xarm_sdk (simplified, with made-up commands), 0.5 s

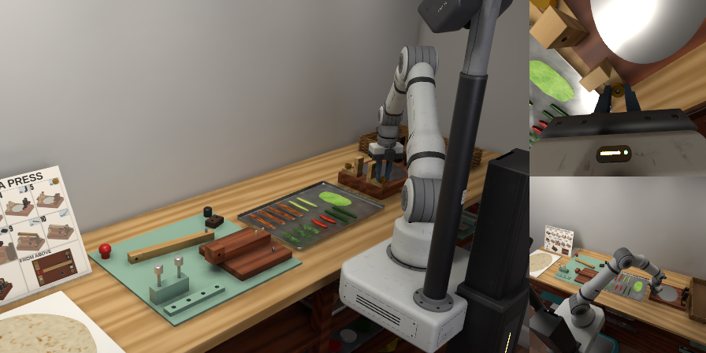R 471 -409 81, 0 0 -100, -51 -86 0, 23. Base. Camera -612 1223 890, 66 -64 -40, -69 -73 4
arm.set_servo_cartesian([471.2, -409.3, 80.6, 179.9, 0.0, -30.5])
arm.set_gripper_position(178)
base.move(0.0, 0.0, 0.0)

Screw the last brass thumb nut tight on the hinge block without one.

arm.set_servo_cartesian([471.3, -409.3, 82.4, 179.9, 0.0, -30.5])
arm.set_gripper_position(294)
base.move(-0.1, 0.0, 0.0)
